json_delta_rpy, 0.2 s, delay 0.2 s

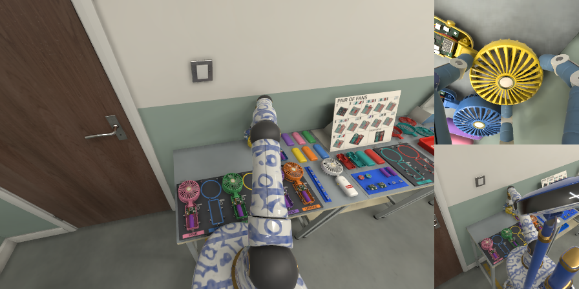R 669 -233 40, 0 -2 -100, 100 0 0, 90, tips 0 -54 147, 45 26 147, -45 26 146. Base. Camera 41 134 730, 67 -14 -73, -20 -98 0

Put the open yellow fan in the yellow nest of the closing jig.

{"arm": {"position": {"x": -2.1, "y": 0.9, "z": 18.6}, "grip": 0.53}}
